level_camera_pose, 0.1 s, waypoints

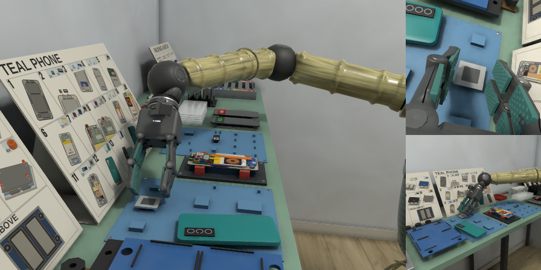R -86 296 548, -7 71 -70, -99 2 12, 47. Camera 338, 1 34 94, 100 -4 0
R479574387493571430401502512047

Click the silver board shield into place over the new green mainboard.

R478575387
